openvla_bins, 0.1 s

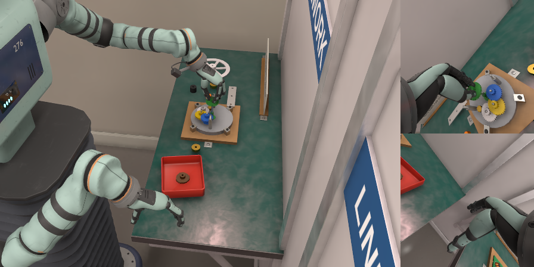R -95 189 901, 0 72 70, 100 -2 3, 81, tips 13 -10 103, 18 89 104, 3 90 105. L 38 -111 1286, 0 72 70, -97 -17 16, 5, tips 12 -29 104, 21 -46 106, 5 -48 105. Base. Camera 928, 1 -72 -70

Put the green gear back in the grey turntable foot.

128 128 128 128 128 128 255 128 128 128 128 128 128 128 128 128 128 134 134 128 128 128 0 128 128 128 128 128 128 128 128 128 128 128 128
